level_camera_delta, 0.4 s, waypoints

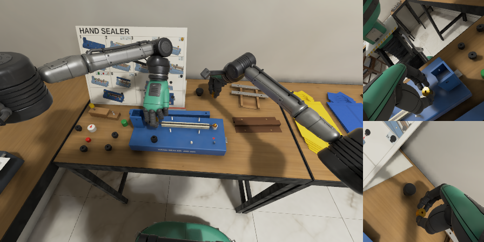R 137 453 504, 0 100 0, -20 0 98, 14, tips 15 33 124, 24 61 126, 6 62 125, -10 42 56, -22 42 51. L -96 414 335, 0 100 0, 14 0 99, 19, tips 21 -30 124, 24 -63 126, 6 -64 125, -10 -42 57, -22 -41 51. Base. Head 4 43. Camera 494, -1 79 62, 100 1 0

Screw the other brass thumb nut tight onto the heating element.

R500499500501501500486t502514495i498492497m500492497r500499501l500500500 L483450497500499500515t494507501i500492500m500494500r500502506l500501505 B500500500 E500499
